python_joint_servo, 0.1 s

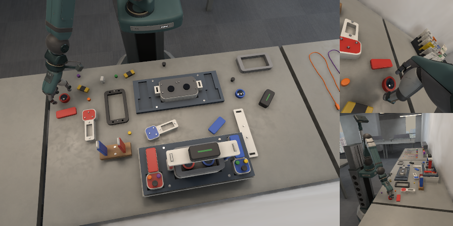R joints 46 27 117 -2 -2, 447 -377 33, 0 -2 -100, 71 -70 1, 42, tips 16 7 125, 15 85 126, 6 43 74. Torso joints 487. Base. Camera 918 -6 826, -38 8 -92, 15 99 3
arm.servo_j([0.800, 0.469, 2.049, -0.036, -0.031])
arm.gripper.move(0.042)
arm.move_thumb(0.016, 0.007, 0.125)
arm.move_index(0.015, 0.085, 0.126)
arm.move_middle(0.006, 0.043, 0.074)
torso.move(0.487)
base.move(0.000, 0.000, 0.000)

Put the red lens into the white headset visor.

arm.servo_j([0.797, 0.491, 2.054, -0.063, -0.030])
arm.gripper.move(0.039)
arm.move_thumb(0.016, 0.009, 0.125)
arm.move_index(0.015, 0.082, 0.126)
